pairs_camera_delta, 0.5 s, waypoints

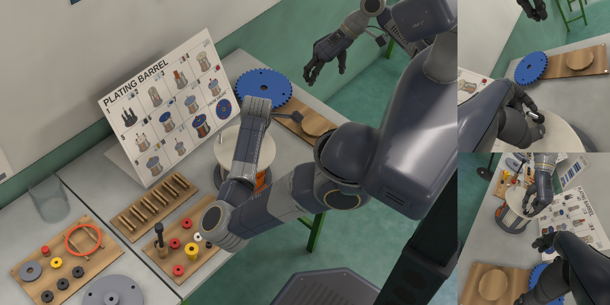R 279 -222 1585, -3 62 79, -91 31 -27, 92, tips 15 -6 125, 24 100 125, 6 100 125, -10 40 66, -22 39 60. L 94 -63 1554, -1 60 80, -14 79 -60, 13, tips 15 -27 124, 15 -66 125, 7 -44 69, -10 -41 60, -22 -39 55. Base. Camera 1331, 2 -62 -78

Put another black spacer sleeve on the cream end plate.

R: position x=+0 y=+0 z=+0 grip=-1 thumb thumb_x=+0 thumb_y=+0 thumb_z=+0 index index_x=+0 index_y=+0 index_z=+0 middle middle_x=+0 middle_y=+0 middle_z=+0 ring ring_x=+0 ring_y=+0 ring_z=+0 little little_x=+1 little_y=+0 little_z=+0 | L: position x=-18 y=-6 z=-67 rotation rx=+0.0 ry=+1.1 rz=+1.5 grip=+2 thumb thumb_x=+0 thumb_y=+1 thumb_z=+0 index index_x=-1 index_y=-1 index_z=+0 middle middle_x=-1 middle_y=+0 middle_z=+4 ring ring_x=+0 ring_y=+1 ring_z=+5 little little_x=+0 little_y=+0 little_z=+4 | base forward=+0 left=+0 turn_left=+0.0
